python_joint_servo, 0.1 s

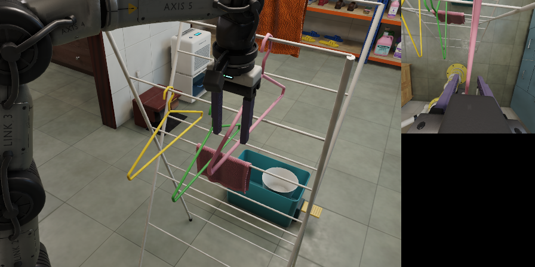R joints 27 10 -3 87 2 81 -27, 357 -168 1150, 8 0 -100, 0 -100 0, 45. Camera -97 -366 1498, 70 41 -58, 52 -86 3
arm.servo_j([0.463, 0.178, -0.051, 1.520, 0.036, 1.418, -0.465])
arm.gripper.move(0.045)

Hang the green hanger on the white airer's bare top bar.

arm.servo_j([0.450, 0.153, -0.081, 1.484, 0.035, 1.510, -0.449])
